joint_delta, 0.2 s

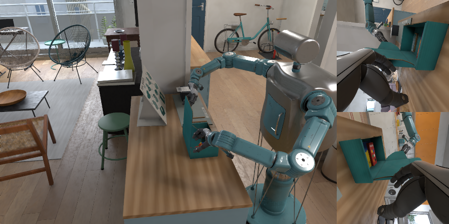R joints 96 58 -97 91 -36 34 69, 589 -203 1014, 62 28 -73, -16 96 23, 61, tips 15 8 124, 21 86 125, 4 81 125. L joints 62 45 -43 85 107 -58 -94, 603 186 1014, 60 -31 -73, 22 95 -23, 61, tips 15 -8 124, 21 -83 126, 4 -85 125. Torso joints 298. Base. Camera 809 1114 1737, -7 -86 -50, -100 10 -2

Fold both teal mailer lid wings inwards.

R516499479539475466536504t500500500i500500500m500508501 L493503490543475523540503t499501499i499494500m500500501
